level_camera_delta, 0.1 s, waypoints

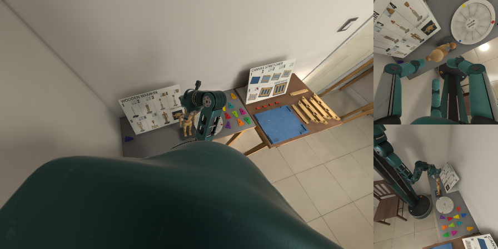R 6 556 361, -18 96 19, 68 26 -69, 54, tips 0 -35 152, 31 18 152, -31 18 152. Base. Head 21 64. Camera 1704, 0 90 45, 100 0 0

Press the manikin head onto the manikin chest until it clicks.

R500500450500500500501t500500500i501500500m499501500 B500500500 E502500
